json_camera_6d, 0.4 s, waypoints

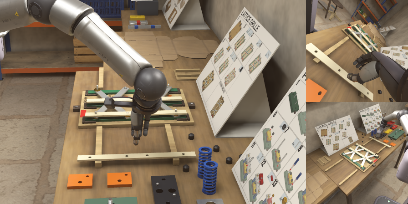R -41 83 1203, -11 91 39, -4 -40 92, 28, tips 13 19 105, 18 59 106, 4 60 106, -10 61 103. Base. Camera 628, 1 -92 -40
{"arm": {"position": [-0.041, 0.083, 1.203], "rotation": [-0.993, -0.089, -0.078, -0.036, -0.401, 0.915], "gripper": 0.028, "thumb": [0.013, 0.019, 0.105], "index": [0.018, 0.059, 0.106], "middle": [0.004, 0.060, 0.106], "ring": [-0.010, 0.061, 0.103]}, "base": [0.000, 0.000, 0.000]}

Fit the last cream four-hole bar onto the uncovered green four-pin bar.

{"arm": {"position": [-0.041, 0.128, 1.216], "rotation": [-0.993, -0.091, -0.074, -0.032, -0.396, 0.918], "gripper": 0.028, "thumb": [0.012, 0.019, 0.105], "index": [0.018, 0.060, 0.106], "middle": [0.004, 0.060, 0.106], "ring": [-0.010, 0.060, 0.103]}, "base": [0.000, 0.000, 0.000]}
